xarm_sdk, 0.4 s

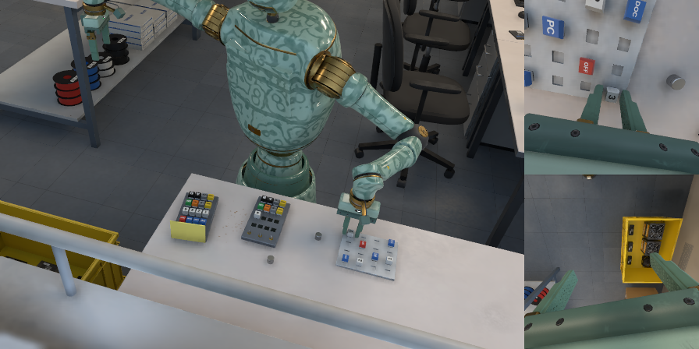R 442 -438 1054, 0 0 -100, 76 65 0, 110. L 251 490 767, 1 -2 -100, 46 -89 2, 27. Base. Camera 1208 927 1817, -59 -49 -65, -68 73 7
right.set_servo_cartesian([442.5, -437.9, 1054.3, 179.9, 0.0, 130.2])
right.set_gripper_position(850)
left.set_servo_cartesian([251.5, 490.4, 767.4, 178.6, -0.3, 27.1])
left.set_gripper_position(206)
base.move(0.0, 0.0, 0.0)

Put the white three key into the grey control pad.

right.set_servo_cartesian([442.5, -438.0, 1054.2, 179.9, 0.0, 130.2])
left.set_servo_cartesian([251.7, 490.3, 767.0, 178.6, -0.4, 27.1])
left.set_gripper_position(0)
base.move(0.1, -0.2, 0.0)
